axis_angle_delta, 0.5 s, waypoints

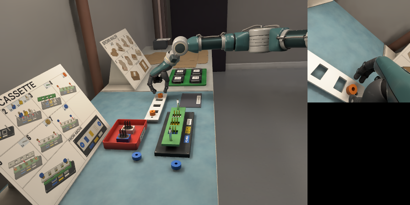R 691 -453 903, -1 0 -100, 100 -7 -1, 33, tips 15 23 124, 24 71 125, 6 71 125, -10 40 66, -22 39 60. Base. Camera 542 588 1325, 16 -90 -42, -99 -13 -9

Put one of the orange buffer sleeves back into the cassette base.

position: 0.0 0.0 -1.8; rotation: -0.45 -0.09 0.89 0.6; gripper: 2.3; thumb: 0.0 0.5 0.0; index: 0.0 -0.5 0.0; middle: 0.0 -0.5 0.0; ring: 0.0 0.0 0.0; little: 0.0 0.0 0.0
base: 0.0 0.0 0.0
